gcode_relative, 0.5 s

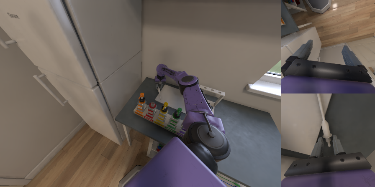R 547 -612 23, 1 -2 -100, 61 80 0, 31. L 379 249 533, 0 0 -100, 0 100 0, 94. Base. Head -38 46. Camera 114 -50 649, 55 -43 -72, -61 -79 0

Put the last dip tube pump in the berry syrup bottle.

T1 G91 G1 X0.4 Y-0.2 Z-0.7
